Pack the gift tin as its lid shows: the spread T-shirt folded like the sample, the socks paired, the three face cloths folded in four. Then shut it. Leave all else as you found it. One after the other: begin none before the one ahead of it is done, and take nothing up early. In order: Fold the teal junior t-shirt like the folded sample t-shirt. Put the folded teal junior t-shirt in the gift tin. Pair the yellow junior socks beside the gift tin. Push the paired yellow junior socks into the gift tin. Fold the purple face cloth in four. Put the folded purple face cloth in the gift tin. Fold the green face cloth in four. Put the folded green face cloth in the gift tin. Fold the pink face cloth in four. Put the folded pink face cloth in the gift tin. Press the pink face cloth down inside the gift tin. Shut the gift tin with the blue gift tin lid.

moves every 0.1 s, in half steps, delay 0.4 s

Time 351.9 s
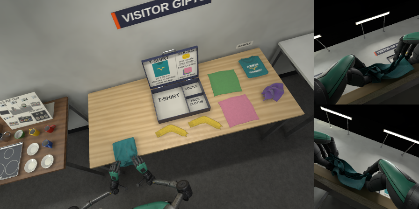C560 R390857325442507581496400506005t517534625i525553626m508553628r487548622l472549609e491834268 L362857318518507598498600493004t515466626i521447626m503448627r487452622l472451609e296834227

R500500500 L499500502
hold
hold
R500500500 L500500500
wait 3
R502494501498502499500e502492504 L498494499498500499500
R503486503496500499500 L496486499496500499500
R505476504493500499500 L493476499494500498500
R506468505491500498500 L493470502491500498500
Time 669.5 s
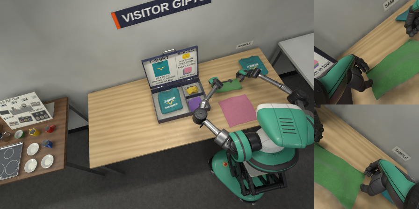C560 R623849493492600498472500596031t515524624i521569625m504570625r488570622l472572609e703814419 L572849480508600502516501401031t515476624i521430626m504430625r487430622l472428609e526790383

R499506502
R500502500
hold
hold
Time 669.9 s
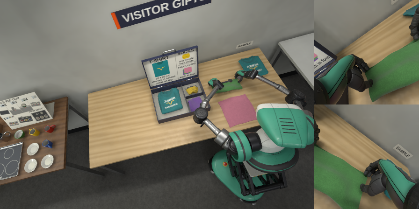C560 R622853494492600498474500597031t515524624i521569625m504570625r488570622l472572609e701816420 L572853481509600502524500403031t515476624i521430626m504430625r487430622l472428609e528792384

R500504500 L500504500
R500510500 L500510500
R500512500 L500514500
R500512500 L500514500e502498501
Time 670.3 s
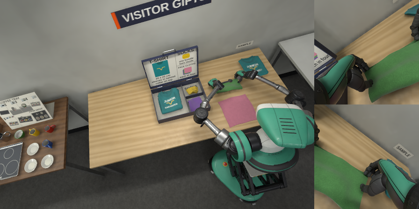C560 R622854494492600498474500597031t515524624i521569625m504570625r488570622l472572609e701816420 L572853481509600502525500403031t515476624i521430626m504430625r487430622l472428609e528792384

R500512500 L500514497
R501512498 L500512497
Ri500501500
L500506500m500501500
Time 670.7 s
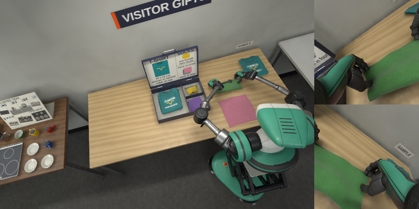C560 R622856494492600498474500597031t515524624i521569625m504570625r488570622l472572609e701817419 L572856481509600502525500403031t515476624i521430626m504430625r487430622l472428609e528793385

Rt499499500
hold
R500506500t499502500i500499500m500497500r500497500l500497500 Lt500498500i500504499m500502500r500503500l500503500
Rt500504500i500496500m500495500r500495500l500495500 Lt500496500i500506500m500505500r500505500l500505500
Rr500495500l500495500 Lr500505500l500505500
Rt500505500i500496500m500495500r500494500l500494500 Lt500495500i500504500m500504500r500505500l501505500
Rt500505500i500496500m500495500r500494500l500494500 Lt500495500i500506500m500504500r500505500l501505500
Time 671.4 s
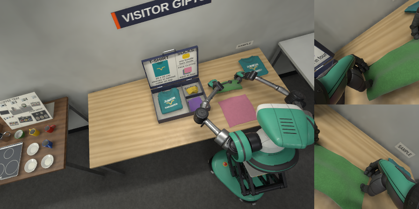C560 R622857494491600498474499597031t515524624i521570625m504570625r488570622l472572609e701817419 L572857480509600503525500403031t515476624i521430626m504430625r487430622l472428609e528793385

Rt500505500i500496500m500495500r500494500l500494500 Lt500495500i500506500m500504500r500505500l500505500
Rt500505500i500496500m500495500r500494500l500494500 Lt500494500i500506500m500505500r500505500l500505500
Rt500506500i500496500m500495500r500494500l500494500 Lt500493499i500507499m500505500r500505500l500505500
Rt500507499i500496500m500495500r500494500l501494500 Lt500493499i500508499m500505500r500505500l500505500
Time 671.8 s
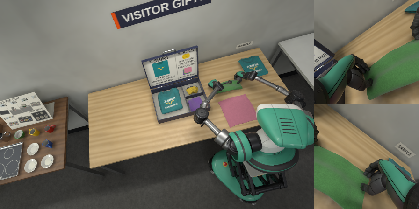C560 R621857493491600498474500597023t515527625i521565625m504564625r488563622l472565609e701817419 L572857480509600503525500403023t515473625i521435626m504434625r487436622l472434609e528793385

Rt500508499i500495500m500495500r500494500l501494500 Lt500493499i500507499m500506499r500506500l500505500
Rt500508499i500495500m500494500r500494500l500494500 Lt500493500i500506500m500506500r500506500l500505500
Rt500502500i500495500m500494500r500494499l500494500 Lt500498499i500506499m500506499r500506500l500505500
Ri500494499m500494499 Li500507498m500506499r500506500l500505500
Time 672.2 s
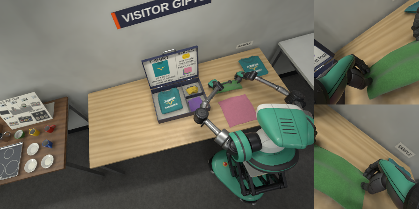C560 R621857493491600498474500597014t515530625i521561625m504559626r488555622l472557610e701817419 L572857480509600503525500403014t515469625i521442626m504438626r487443622l472441609e528793385

Ri500493500m500493499 Lt500489497m500503498r500503500
Rm500494499 Lt502476493i499511496m500505497
Ri500493498 Lt503466487i498516493m501507496
Rt500513497i499494498m500496498 Lt504466485i498518492m501507497
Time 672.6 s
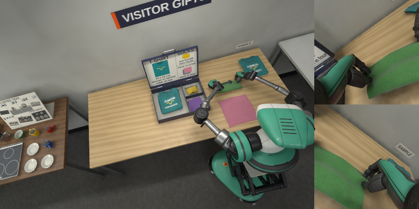C560 R621857494491600498474499597008t515532625i521556626m504553626r488548622l472550610e701817419 L572857480509600503525501403009t515469625i521447626m504442626r487450622l472447609e528793385

Rt502526492i499489496m501494496
Rt503537486i498484493m501491495 Li499520491m500505498
Rt504538483i498483492m501489494 Lt506470486m500505498l500501500
Rt504538483 Lr500501500
